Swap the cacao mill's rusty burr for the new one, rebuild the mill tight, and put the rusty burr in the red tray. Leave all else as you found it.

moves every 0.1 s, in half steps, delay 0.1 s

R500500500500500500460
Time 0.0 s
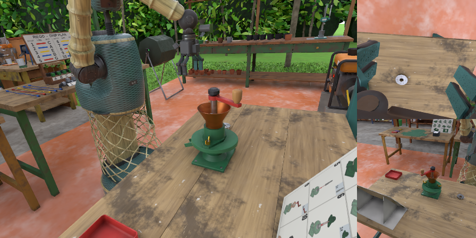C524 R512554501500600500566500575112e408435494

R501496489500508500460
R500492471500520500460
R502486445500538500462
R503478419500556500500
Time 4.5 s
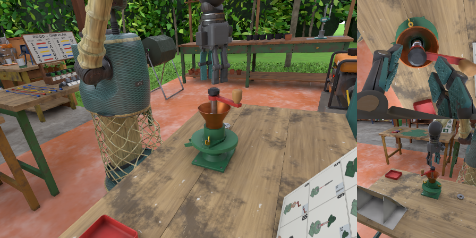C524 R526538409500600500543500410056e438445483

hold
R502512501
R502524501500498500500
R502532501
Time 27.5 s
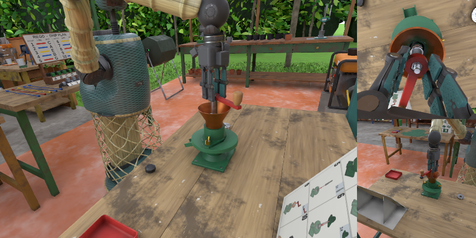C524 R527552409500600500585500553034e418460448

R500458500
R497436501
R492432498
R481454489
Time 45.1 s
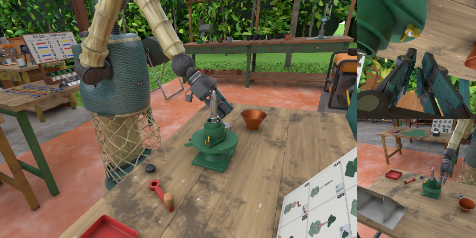C524 R538577426562571466548500588013e447444502

R470506492e499496502
R465498485e488492492
R470500479e485496480
R489502481e485498475
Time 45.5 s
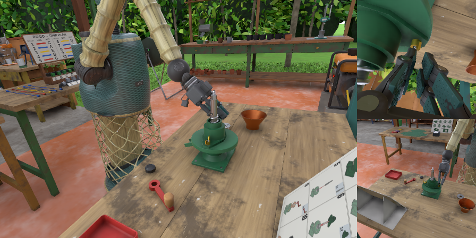C524 R534579424563570466548500588012e449445502

R511500485e495504478
R529498490e502508481
R533500496e506510487
R528500511e511508505
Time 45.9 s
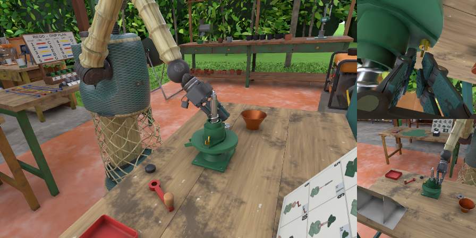C524 R536580421562571466548500588013e448446497

R521498526e515502525
R505496531e512496535
R490498531e506492534
R475500515e497492516
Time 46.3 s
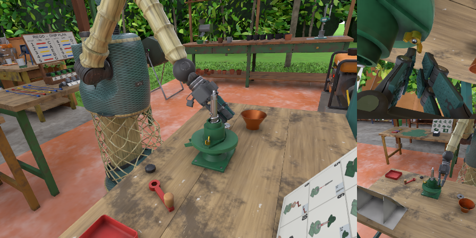C524 R539580424562571466548500588014e450447501

R470502499e488492497
R468502484e483494481
R472500475e480494473
R493498477e488500474
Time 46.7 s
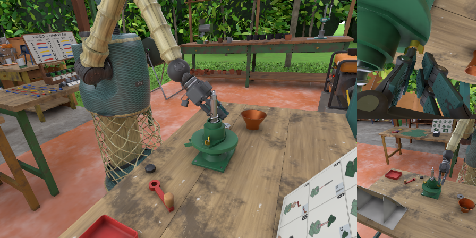C524 R534580425562570466548500588013e449445502

R516500481e501508480
R530502488e507510486
R534498494e511510492
R528498511e514508509
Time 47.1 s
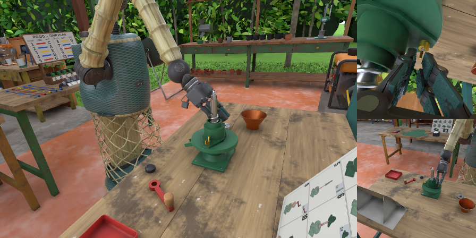C524 R536580421562571466548500588013e448446497

R520500527e517504526
R505498531e514498536
R490498531e508494535
R475500515e496492518
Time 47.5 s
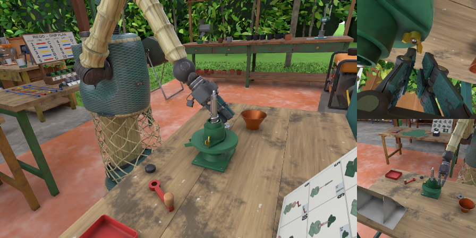C524 R539580424562571466548500588014e450447501

R468500498e488492497
R468502484e481492480
R471502477e482496473
R493498477e489500477
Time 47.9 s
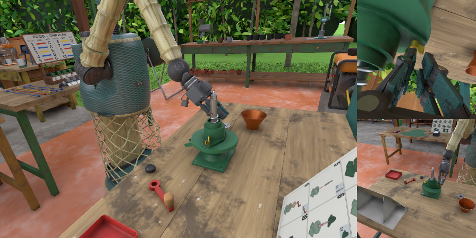C524 R534580424562571466548500588013e449445502

R518498482e501506483
R532500489e506510483
R531500495e508510488
R526498510e512506508
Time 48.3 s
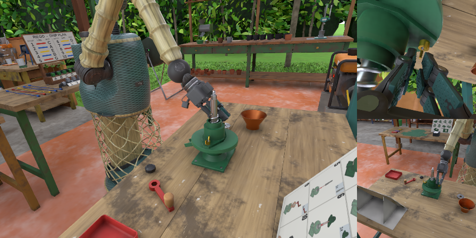C524 R537580420562571466548500588013e448447497

R520498527e515502525
R505498531e512498535
R488498530e506494534
R475500515e496492518
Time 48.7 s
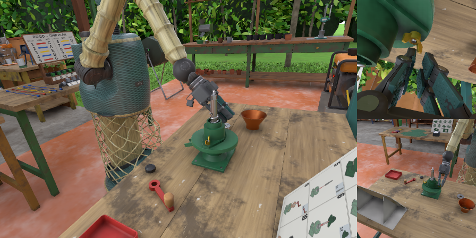C524 R539580424562571466548500588014e450447501

R470500499e488492497
R468502484e483492481
R471502477e482494473
R492498479e488500474
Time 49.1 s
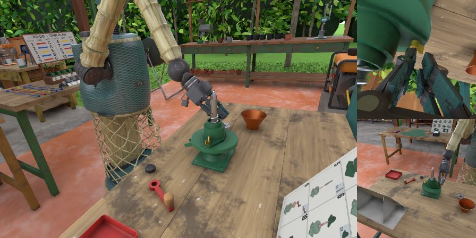C524 R534580424562571466548500588013e449445502

R515498483e498506481
R517500493e504506491
Re504502500
hold
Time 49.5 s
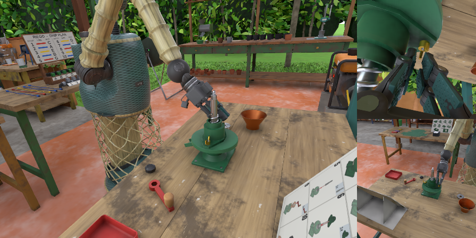C524 R535580421562571466548500588013e447446498

hold
hold
hold
R513498495
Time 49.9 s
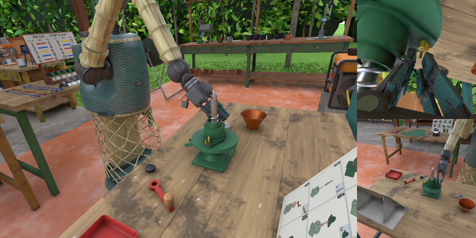C524 R534580421562571466548500588013e448446498

R527498495
R531500510
R523500526
R504496533
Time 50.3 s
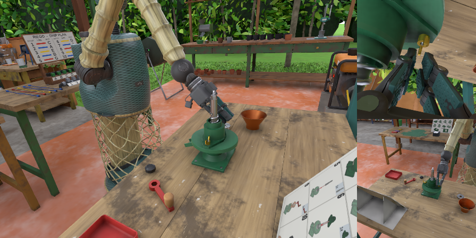C524 R539580421562571466548500588013e449447497

R488498530
R476500513e497492521
R470500499e489494499
R467502486e482492482
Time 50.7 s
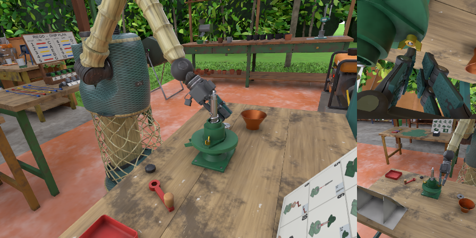C524 R537579426562570466548501588013e450446504

R469502476e481494471
R493498477e486500473
R517498484e499506479
R531500491e504508482
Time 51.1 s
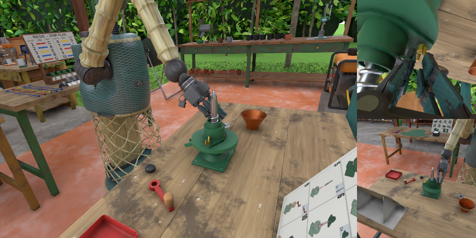C524 R532579422562570466548500588013e447445500

R531500495e507510486
R529500509e511508505
R521498526e515502525
R504496533e513496537
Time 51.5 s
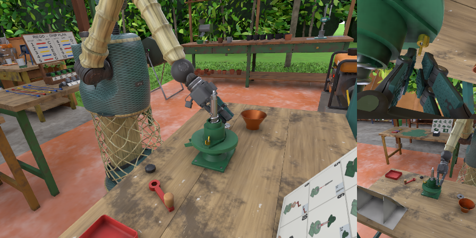C524 R539580421562571466548500588013e449447497

R488496530e507492537
R475500515e496492518
R470502499e487492496
R466502484e481492480
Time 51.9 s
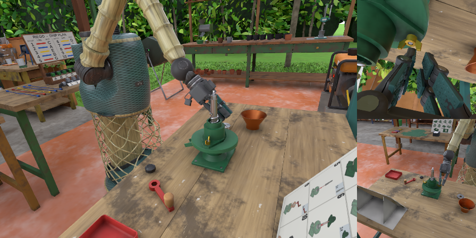C524 R537579426562570466548501588013e450446504

R469502476e480494473
R492498479e488500474
R516498485e499506479
R531500491e506508483
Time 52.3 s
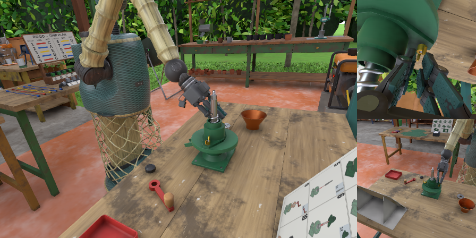C524 R532579422562571466548500588013e447445500

R531500495e508510488
R529498509e513508506
R521498526e515504525
R504498533e513498537
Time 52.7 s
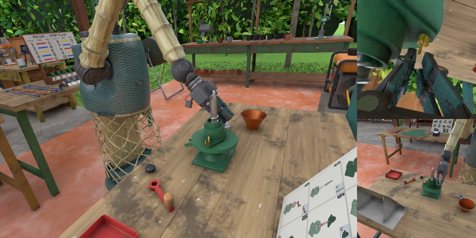C524 R539579421562571466548500588013e449447498

R488498530e507494537
R475500515e498492519
R470502499e488492497
R468502484e481492480
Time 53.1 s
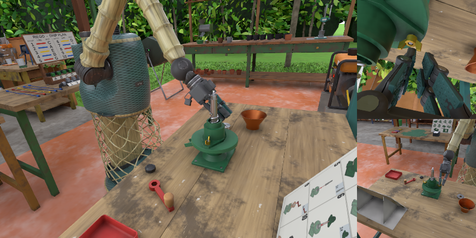C524 R537579426562570466548501588013e450446504

R469502476e480494473
R492498479e490498475
R517498484e501506480
R531500491e505510485
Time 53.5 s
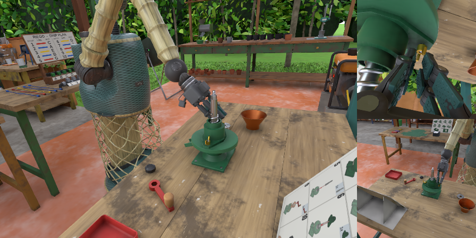C524 R532579422562571466548500588013e447445500

R531500495e506510487
R527498508e511506505
R521498526e515502525
R504498533e513498537
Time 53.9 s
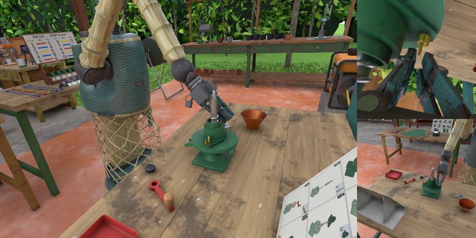C524 R539579421562571466548500588013e449447498

R488498530e505494536
R475500515e496492518
R470500499e488492497
R468502484e483492481
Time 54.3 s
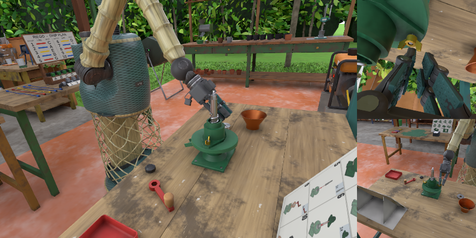C524 R537579426562570466548501588013e450446504

R471500477e480494473
R492498479e488500474
R515500483e500506482
R517500493e503506490
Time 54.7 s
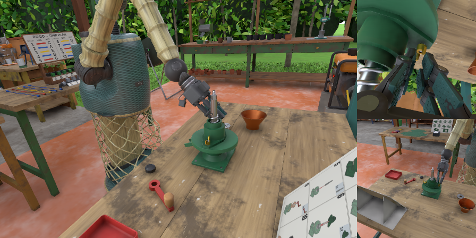C524 R532579422562571466548500588013e447445500

Re501502498
hold
hold
R515502496
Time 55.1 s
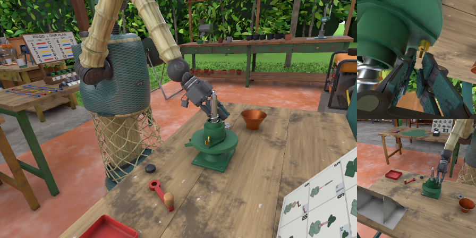C524 R534579421562571466548500588013e447445499

R529500496
R529500509
R521498526
R504496533
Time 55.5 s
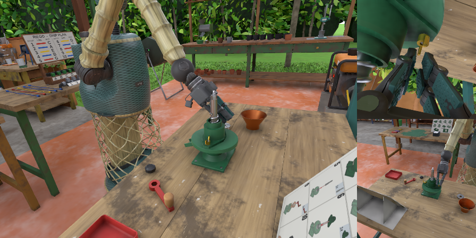C524 R539579421562571466548500588013e448447498

R488498530
R475500515
R470500497e491492500
R469500485e486492487
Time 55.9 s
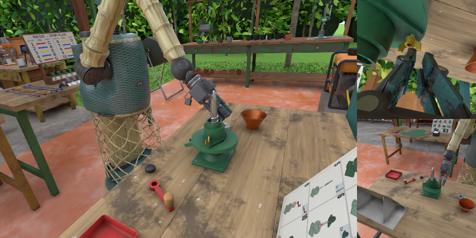C524 R537579426562570466548500588013e450445504

R473502483e485494480
R482502487e487498481
R489500490e489498486
R493486497e478488490
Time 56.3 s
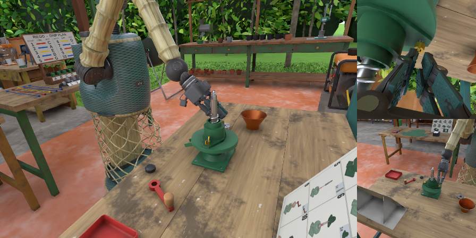C524 R533578423563570466547500588012e448444501

R494474504502500505500e463478485
R498476508505500509500
R504488506507500512500
R504496500508500515500
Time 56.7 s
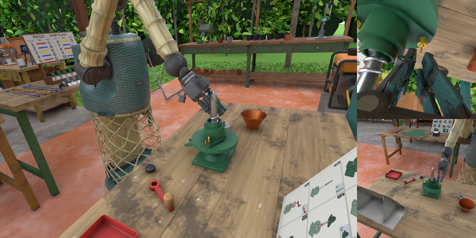C524 R532575424560573467548500588013e441441497

R501494498508500515500
R502492501507500514500
R503492504508498515500
R503494504508500515500
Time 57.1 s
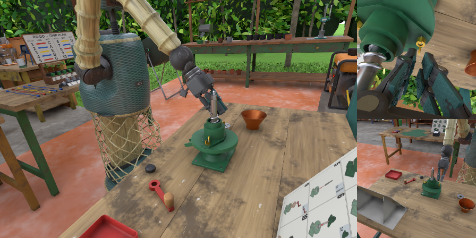C524 R533574423552581471548500588013e424442474

R500494500511500519500e466534433
R501496503518500533500e488544437
R502498501525500545500e521546457
R500504500529500550523e554540484
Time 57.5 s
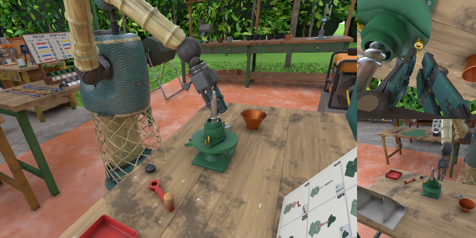C524 R533572424532593481548501588013e418453455

R499504502527500546500
R499502502521500539500
R499504497513500524500
R501504498
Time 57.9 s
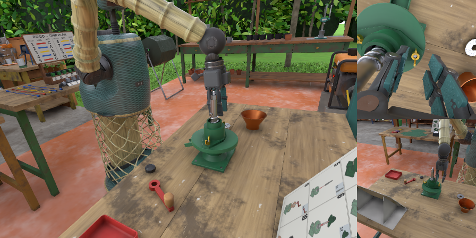C524 R532573424502600499548500588036e428461453

hold
hold
R502500501500500500478
hold
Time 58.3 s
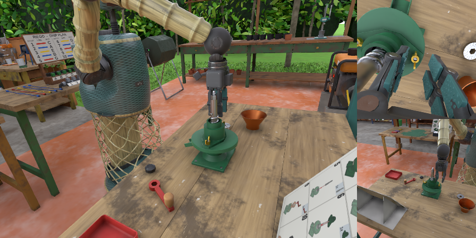C524 R532573424500600500548500588036e428461453

hold
hold
R500502500500498500500
R499520497500482500500
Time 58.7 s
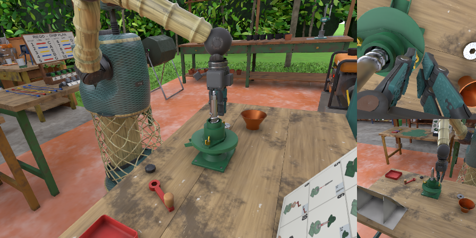C524 R532573424500600500548500588014e429461453

R499536497500466500500
R501544498500472500500
R500538500500486500486
R501522503
